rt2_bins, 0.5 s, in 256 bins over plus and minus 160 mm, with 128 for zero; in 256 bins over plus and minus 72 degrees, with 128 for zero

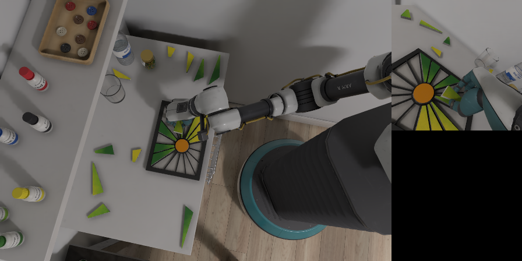R 499 -352 52, 5 7 -100, 90 -44 1, 8, tips 16 31 124, 16 63 126, 7 44 66, -10 42 59, -22 41 54. Base. Camera 529 -74 1038, -8 -23 -97, -94 33 -1

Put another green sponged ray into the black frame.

0 154 216 123 131 126 132 255 128 128 128 128 128 128 128 128 128 128 128 128 128 128 128 128 128 128
